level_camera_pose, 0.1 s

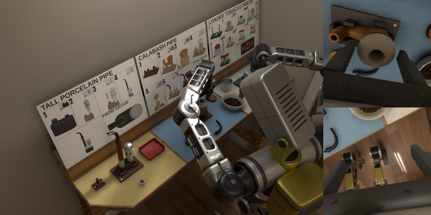R 409 927 1037, 0 100 0, 88 0 47, 110. L 190 1012 1054, 0 100 0, 74 0 67, 73. Base. Camera 1109, 0 70 71, 100 0 0
R602732509500600500588500547110 L548753513500600500574500567073 B500500500

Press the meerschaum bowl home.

L548753513500600500574500567083
